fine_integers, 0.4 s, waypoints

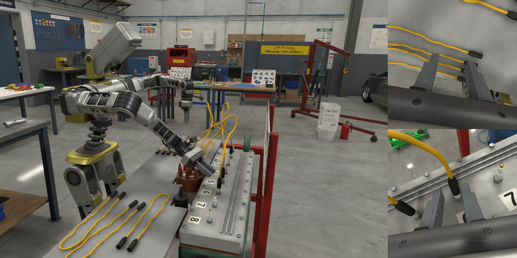R 620 -134 115, 84 -20 -50, -23 -97 0, 27. L 363 360 194, 0 -1 -100, 11 -99 1, 40. Base. Camera 830 -1159 610, -26 92 -28, 96 27 2
61994,-13423,11536,26109,-3093,15012,2682,36287,35969,19384,31285,1763,26,3979,0,0,0

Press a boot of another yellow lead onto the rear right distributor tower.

56910,-12858,16925,28102,-3492,11197,2682,36295,35994,19387,31286,1763,40,3979,13,-10,-4
